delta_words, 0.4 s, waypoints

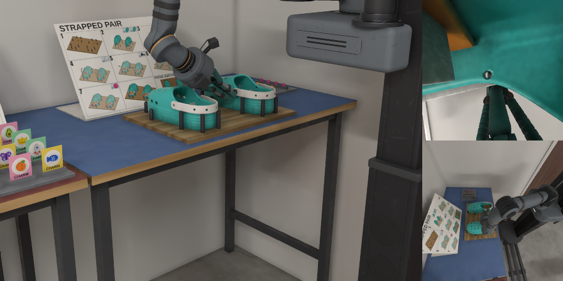R 54 380 1547, 61 58 55, -79 41 45, 4. Base. Camera 449, 0 32 95, 100 0 0

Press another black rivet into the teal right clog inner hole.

R right 1 up 1 away 2 tipaway 0 open 2 B500500500
